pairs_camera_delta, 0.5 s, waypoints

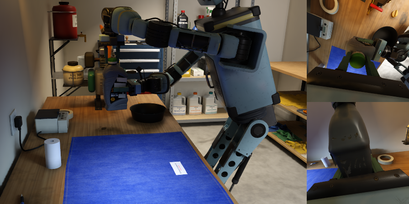R -191 -68 1552, -94 9 -33, -34 -30 89, 56. L -195 -196 1515, -2 96 29, 94 -8 33, 42. Base. Camera 1353, 2 -96 -29

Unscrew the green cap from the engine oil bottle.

R: position x=+0 y=-1 z=-1 rotation rx=-0.3 ry=+0.3 rz=-0.2 grip=-6 | L: position x=+1 y=+1 z=-1 rotation rx=-0.1 ry=-0.1 rz=-0.2 grip=+15 | base forward=+0 left=+0 turn_left=+0.0
